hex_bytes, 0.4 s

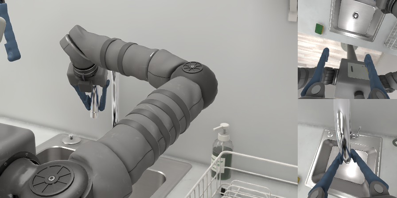R -146 435 1204, 7 82 57, 99 0 -11, 20. L -357 234 978, 0 100 0, 92 0 -38, 124. Camera 677, 1 33 94, 100 -2 0

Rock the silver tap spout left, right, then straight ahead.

84A6B78367E480682CDB8800800800800800800000
